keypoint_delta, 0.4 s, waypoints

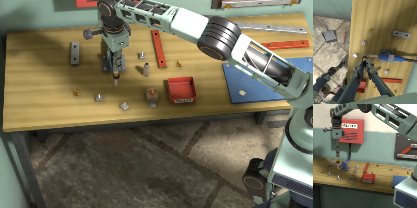R -77 1362 1083, 1 100 0, -49 0 87, 11. Camera 2342, 4 83 56, 100 -4 0

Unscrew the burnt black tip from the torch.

R501500501503500522494500476
